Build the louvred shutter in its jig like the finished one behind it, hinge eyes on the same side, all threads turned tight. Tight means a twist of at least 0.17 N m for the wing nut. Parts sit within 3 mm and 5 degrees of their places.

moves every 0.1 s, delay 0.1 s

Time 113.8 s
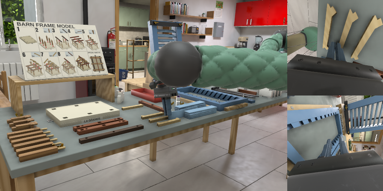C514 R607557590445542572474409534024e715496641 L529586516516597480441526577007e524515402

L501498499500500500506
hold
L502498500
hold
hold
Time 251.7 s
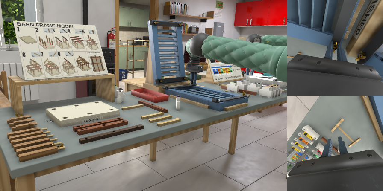C514 R670556643500600500402500482021e796506640 L587577673500600500433500574014e570506546

R473508450500491500500 L500495498
R473508450500491500500e463500511
R473508450500492500500e460498510
R473508450500492500500e459500510
R473509450499492500500e456503509
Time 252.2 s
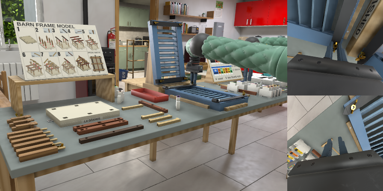C514 R655562614500600501406501466021e774504645 L587577673500600500433500574014e570506547

R475509455499492500500e457502507
R482511465500494500500e468506506
R488512477500496500500e476508504
R495508489e490509503
hold
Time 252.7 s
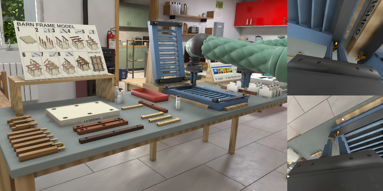C514 R645568596501600500410501456021e759504647 L587577673500600500433500574014e570506547

hold
hold
L500498497
hold
hold
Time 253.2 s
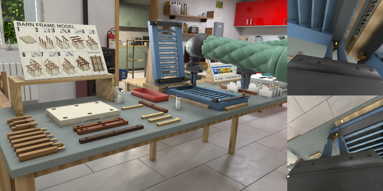C514 R645569596501600500410501456021e759504647 L587577673500600500433500574014e570506547

hold
L500498498500500500500
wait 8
R497498499500500501479 L500498498500500500510
R494499500 L500498498500500500509
R492500500 L500494498
R491502500 L500489498
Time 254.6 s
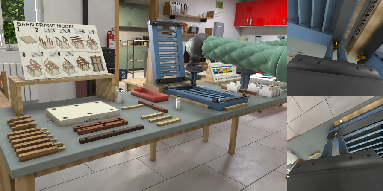C514 R644569597500600500410500456000e758505647 L587577673500600500433500574014e570507547

R491503500 L499484499
R491504500 L499482500
R493506500 L496490503
R495507500 L492496507500500500477
R498508503 L490501509
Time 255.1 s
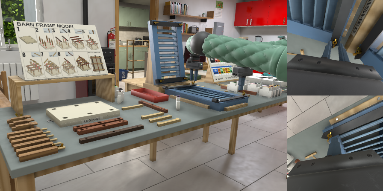C514 R640571597500600500410500456000e754506648 L586571674500600500433500575023e571505547

R502507505 L492504509
R511503510500498500500 L498505506
R520499511500496500500 L505504502
R526498502500495500500e526503498 L516502499500496500500e515508510
R525498490501495500500 L524500496500492500500e513504508
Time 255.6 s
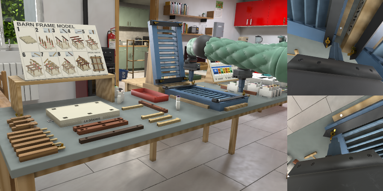C514 R645574602500600500412500453000e763509648 L585575678500600500433500574000e576508551

R516498478501494500500 L522498486500491501500e502500501
R503499472500494500500 L513498475500491500500e489498493
R487499474500495499500 L498498472500490499500
R477499483500495499500 L485499476500490499500
R473499497500494500500 L475499487500491500500
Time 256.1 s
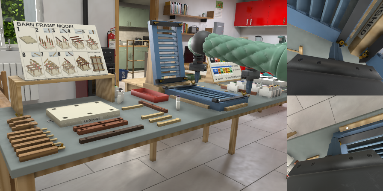C514 R648574591500600500417500444000e756508648 L591575669500600500421500561000e567503543

R477498512500494500500 L473498501500491500500
R488498523500495500500 L480498515500491500500
R500498526500495501500e511504500 L490498523500490500500e531515526
R515499521500495501500e523504499 L506499524500490500500e538514530
R524498511500495500500 L518497518500491501500
